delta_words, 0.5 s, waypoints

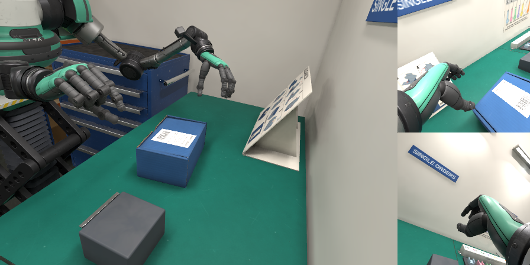R -134 178 381, 79 55 -26, 48 -83 -28, 10, tips 15 29 124, 15 64 125, 6 44 74, -10 40 66, -22 39 60. L 63 233 693, -4 90 -44, -76 26 60, 78, tips 15 0 124, 21 -93 126, 4 -93 125, -12 -94 122, -27 -94 108. Base. Camera 1244, 4 48 88, 100 -9 0

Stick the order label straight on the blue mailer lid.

R up 3t500500500i500500500m500499500r500500500l501500499 L right 2 up 5 away 10 tipaway 0 close 1t500499500i500499499m500500500r500500500l500499500 B500500500
